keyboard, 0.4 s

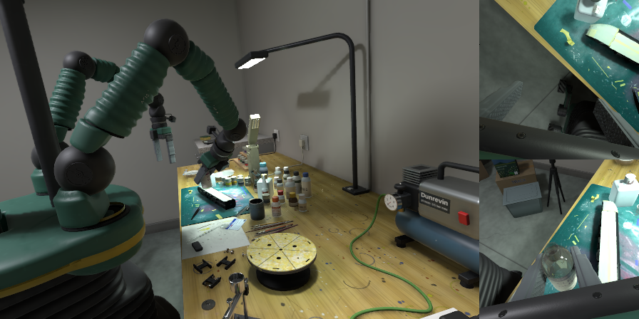R -165 251 932, -54 66 51, 62 -9 78, 36. L -359 212 1173, 0 100 0, 69 0 -73, 110. Base. Camera 1162, -2 21 98, 99 11 0

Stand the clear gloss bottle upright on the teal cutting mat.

R> a5 f68 w18 k1 e6 j5 x2
